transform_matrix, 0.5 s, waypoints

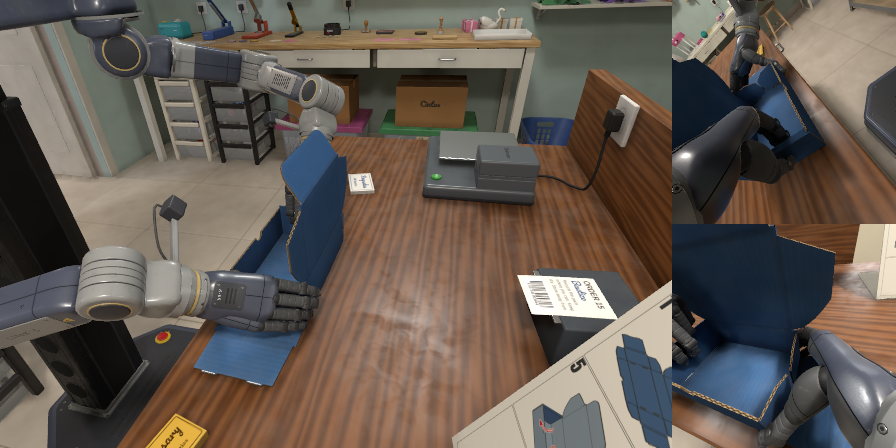R 483 -85 29, -1 71 -71, 100 1 0, 96, tips 13 -23 117, 21 120 114, 5 116 122, -11 111 119, -28 110 98. L 476 109 45, 0 0 -100, 3 100 0, 8, tips 15 -37 124, 24 -60 125, 6 -61 124, -10 -40 59, -22 -40 53. Base. Camera 707 -505 448, -22 81 -54, 97 23 -4
right matrix: -0.007 1.000 -0.008 0.483 0.706 0.011 0.708 -0.085 0.708 -0.001 -0.706 0.029; gripper: 0.096; thumb: 0.013 -0.023 0.117; index: 0.021 0.120 0.114; middle: 0.005 0.116 0.122; ring: -0.011 0.111 0.119; little: -0.028 0.110 0.098
left matrix: -0.999 0.034 -0.002 0.476 0.034 0.999 -0.001 0.109 0.002 -0.001 -1.000 0.045; gripper: 0.008; thumb: 0.015 -0.037 0.124; index: 0.024 -0.060 0.125; middle: 0.006 -0.061 0.124; ring: -0.010 -0.040 0.059; little: -0.022 -0.040 0.053
base: 0.000 0.000 0.000

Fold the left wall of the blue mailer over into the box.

right matrix: -0.008 1.000 -0.008 0.482 0.707 0.011 0.707 -0.084 0.707 0.000 -0.707 0.029; thumb: 0.010 -0.016 0.119; index: 0.022 0.112 0.118; middle: 0.005 0.099 0.124; ring: -0.012 0.109 0.120
left matrix: -0.999 0.035 -0.002 0.475 0.035 0.999 -0.002 0.108 0.002 -0.002 -1.000 0.037; gripper: 0.000; thumb: 0.015 -0.047 0.121; index: 0.023 -0.056 0.123; middle: 0.006 -0.059 0.124; ring: -0.010 -0.041 0.057; little: -0.022 -0.041 0.051
